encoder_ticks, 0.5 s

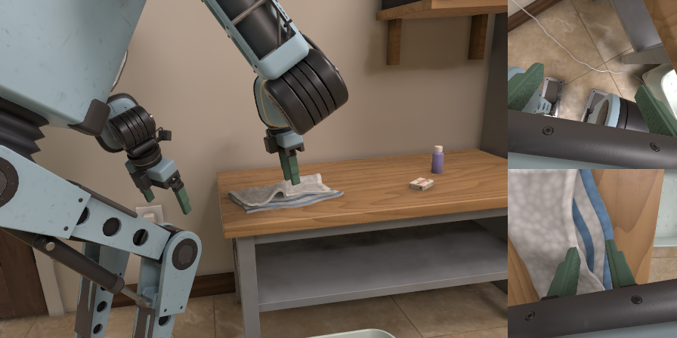R joints 44 36 -44 109 23 -88 80, 403 -244 527, 13 -10 -99, -55 -83 1, 32. L joints 53 3 -105 99 -1 -102 107, 183 -39 500, 36 9 -93, 7 -100 -7, 110. Torso joints 300. Camera -341 -722 822, 75 60 -29, 61 -79 -6
2550,2462,1545,3284,2314,1042,2957,32,2655,2080,850,3175,2034,889,3269,110,300

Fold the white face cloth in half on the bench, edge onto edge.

2699,2470,1561,3050,2510,1121,2605,32,2655,2080,849,3175,2034,889,3269,110,300
